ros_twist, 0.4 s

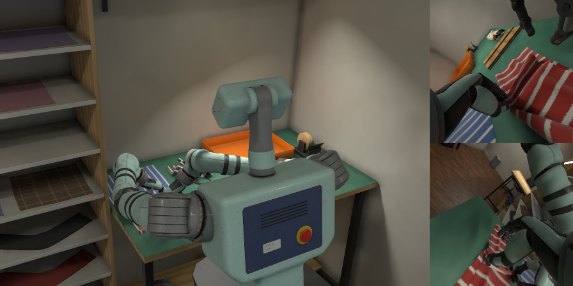R 499 56 68, 12 2 -99, 4 100 2, 42, tips 12 12 104, 18 67 105, 4 67 105. L 626 58 21, 0 -2 -100, 1 100 -2, 0, tips 14 -31 103, 17 -43 104, 4 -33 102. Base. Camera -784 619 1013, 78 -44 -44, -48 -87 2

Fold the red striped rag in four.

right_twist: {linear: {x: 0.000, y: 0.000, z: 0.000}, angular: {x: 0.00, y: 0.00, z: 0.00}}
right_gripper: {position: 0.042}
right_thumb: {thumb_x: 0.000, thumb_y: 0.000, thumb_z: 0.000}
right_index: {index_x: 0.000, index_y: 0.000, index_z: 0.000}
right_middle: {middle_x: 0.000, middle_y: 0.000, middle_z: 0.000}
left_twist: {linear: {x: 0.000, y: 0.000, z: 0.000}, angular: {x: 0.00, y: 0.00, z: 0.00}}
left_gripper: {position: 0.029}
left_thumb: {thumb_x: -0.003, thumb_y: 0.069, thumb_z: 0.016}
left_index: {index_x: 0.003, index_y: -0.065, index_z: 0.011}
left_middle: {middle_x: -0.001, middle_y: -0.068, middle_z: 0.010}
cmd_vel: {linear: {x: 0.000, y: 0.000}, angular: {z: 0.000}}
